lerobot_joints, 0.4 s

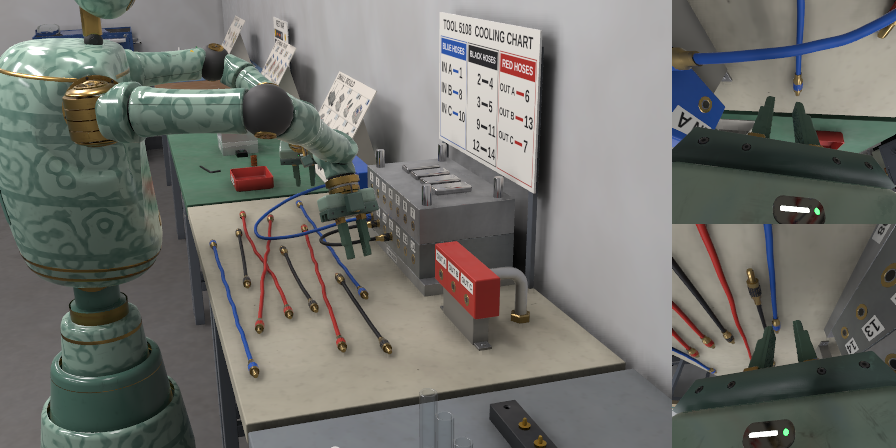R joints 100 29 -120 87 -133 98 -69, 529 -260 71, 9 -42 -90, 98 20 0, 26. L joints 98 34 -115 89 -138 99 -77, 536 282 76, 13 41 -90, -96 29 -1, 26. Torso joints 356. Base. Camera 128 -1771 656, 22 92 -32, 97 -24 -4
{"right_j1.pos": 100.0, "right_j2.pos": 28.7, "right_j3.pos": -119.8, "right_j4.pos": 87.4, "right_j5.pos": -132.7, "right_j6.pos": 97.6, "right_j7.pos": -69.1, "right_grip.pos": 24, "left_j1.pos": 98.0, "left_j2.pos": 34.0, "left_j3.pos": -115.4, "left_j4.pos": 89.2, "left_j5.pos": -138.3, "left_j6.pos": 98.7, "left_j7.pos": -76.6, "left_grip.pos": 24, "t1.pos": 355.7, "forward.pos": 0.0, "left.pos": 0.0, "turn_left.pos": 0.0}

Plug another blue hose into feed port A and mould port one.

{"right_j1.pos": 99.1, "right_j2.pos": 33.2, "right_j3.pos": -120.1, "right_j4.pos": 85.0, "right_j5.pos": -130.8, "right_j6.pos": 100.3, "right_j7.pos": -63.7, "right_grip.pos": 21, "left_j1.pos": 95.7, "left_j2.pos": 33.9, "left_j3.pos": -114.6, "left_j4.pos": 85.6, "left_j5.pos": -136.8, "left_j6.pos": 102.4, "left_j7.pos": -68.5, "left_grip.pos": 21, "t1.pos": 355.7, "forward.pos": -0.2, "left.pos": 0.0, "turn_left.pos": 0.0}
